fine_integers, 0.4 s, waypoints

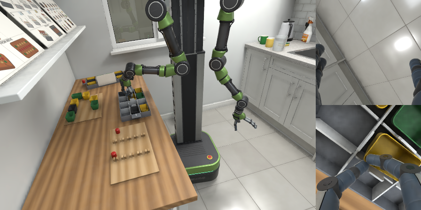R 1 -494 918, -5 -4 -100, 61 79 -6, 12, tips 0 -7 145, 12 5 143, -12 37 147. L 195 383 596, 29 41 -87, -50 -71 -50, 126, tips 0 75 145, 12 -74 147, -12 -74 147. Base. Camera 1204 -315 1539, -85 3 -53, 10 99 -10
95,-49407,91774,-10013,-29400,849,1156,0,-735,14479,1152,537,14264,-1152,3726,14672,19519,38274,59610,-25111,7919,-2110,12610,0,7517,14544,1151,-7409,14653,-1152,-7409,14653,0,0,0

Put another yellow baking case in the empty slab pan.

119,-49417,91780,-10011,-29400,853,1677,0,-1083,14487,1152,937,14464,-1151,3743,14663,19530,38260,59620,-25102,7917,-2110,12610,0,7519,14543,1151,-7410,14652,-1152,-7410,14652,7,-1,1
